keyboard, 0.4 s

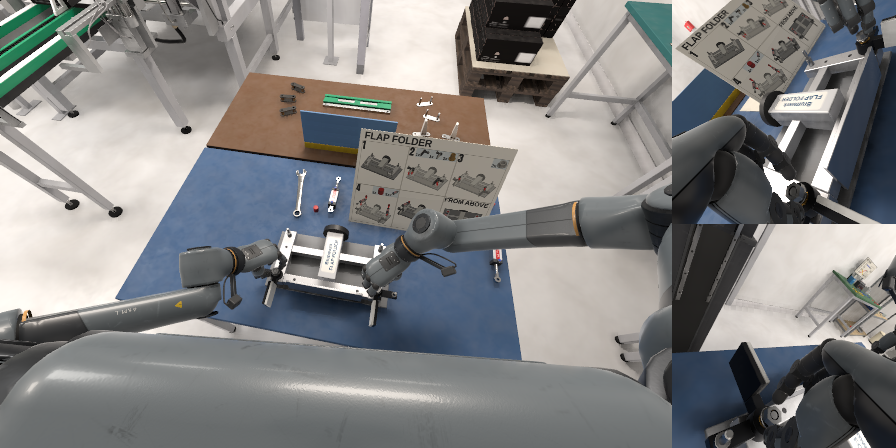R 108 682 206, -5 100 -2, -88 -6 -47, 11, tips 17 27 124, 25 65 125, 6 44 75, -13 40 67. L -169 683 254, 4 100 3, -74 5 -67, 11, tips 16 -27 124, 25 -65 125, 6 -44 75, -13 -40 67. Base. Head 4 60. Camera 778, 0 87 50, 100 0 0

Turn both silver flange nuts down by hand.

R> f4 q5 L> f5 s1 q5 x1
